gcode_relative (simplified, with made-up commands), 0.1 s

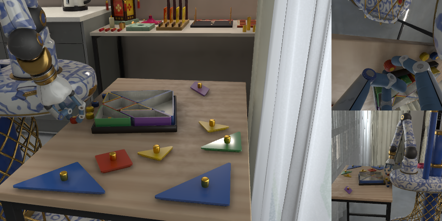R 239 -145 32, 12 37 -92, 29 88 39, 27, tips 0 26 109, 17 9 147, -17 9 147. Base. Camera 679 -902 409, -20 90 -40, 98 20 -3

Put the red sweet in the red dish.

G91 G1 X15.9 Y-5.5 Z11.7 A0.0 B-0.1 C0.8 S12.2
